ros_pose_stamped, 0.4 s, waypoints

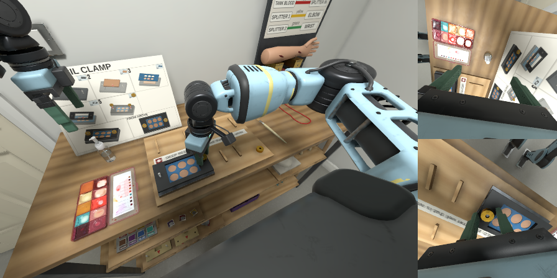R 458 -129 59, 0 0 -100, -70 71 0, 38. L 628 175 208, -1 1 -100, 100 4 -1, 110. Base. Head -24 46. Camera 194 -33 435, 63 -28 -72, -41 -91 0
right_pose: {position: {x: 0.4580, y: -0.1290, z: 0.0595}, orientation: {x: -0.379, y: 0.925, z: -0.002, w: 0.001}}
right_gripper: {position: 0.0381}
left_pose: {position: {x: 0.6285, y: 0.1745, z: 0.2080}, orientation: {x: -0.693, y: -0.721, z: 0.000, w: 0.006}}
left_gripper: {position: 0.1100}
base: {forward: 0.0000, left: 0.0000, turn_left: 0.000}
head: {pan: -0.421, tilt: 0.805}

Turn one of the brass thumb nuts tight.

right_pose: {position: {x: 0.4578, y: -0.1291, z: 0.0592}, orientation: {x: -0.378, y: 0.926, z: -0.002, w: 0.001}}
right_gripper: {position: 0.0141}
left_pose: {position: {x: 0.6284, y: 0.1745, z: 0.2079}, orientation: {x: -0.693, y: -0.720, z: 0.001, w: 0.005}}
head: {pan: -0.419, tilt: 0.804}
